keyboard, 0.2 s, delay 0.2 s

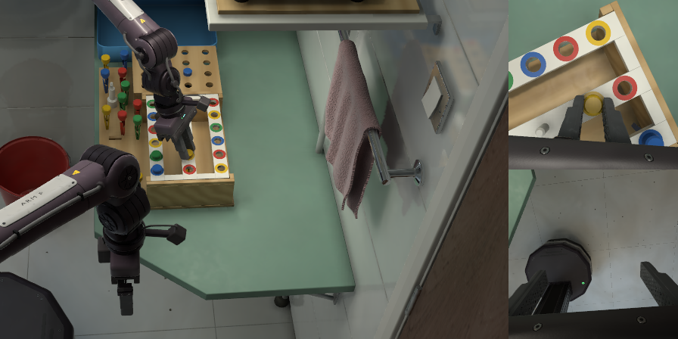R -107 1254 799, 0 100 0, 10 0 -100, 110. L -20 1462 1299, 31 94 -14, -40 0 -91, 21. Base. Camera 2317, 7 76 65, 100 -9 0

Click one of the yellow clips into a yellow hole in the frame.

L> z16
